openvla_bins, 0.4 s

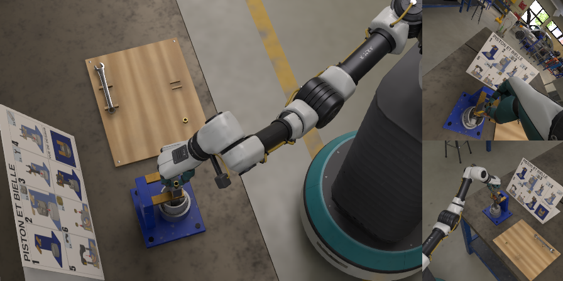R -81 97 1633, -3 44 90, -98 16 -11, 2, tips 15 35 124, 16 59 126, 6 45 63, -10 43 56, -22 42 51. Base. Camera 1751, 3 -44 -90

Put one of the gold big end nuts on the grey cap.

128 130 133 128 128 128 0 128 128 128 128 128 128 128 128 128 128 128 128 128 128 128 128 128 128
